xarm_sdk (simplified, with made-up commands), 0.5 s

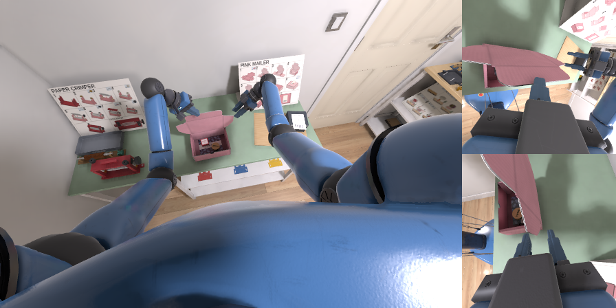R 648 -172 986, -2 67 -75, 100 1 -2, 34. L 606 34 1088, 14 -53 -84, 0 -84 54, 0. Base. Camera 86 -14 1669, 42 -10 -90, -22 -97 0
right.set_servo_cartesian([648.1, -172.2, 986.1, -178.4, -41.8, 89.5])
right.set_gripper_position(307)
left.set_servo_cartesian([605.5, 34.1, 1088.4, 147.3, -6.8, 4.1])
left.set_gripper_position(0)
base.move(0.0, 0.0, 0.0)

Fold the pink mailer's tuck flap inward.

right.set_servo_cartesian([650.8, -172.3, 984.2, -178.2, -41.8, 89.3])
left.set_servo_cartesian([587.8, 32.5, 1032.8, 147.5, -8.2, 5.8])
left.set_gripper_position(4)
base.move(0.3, 0.0, 0.0)
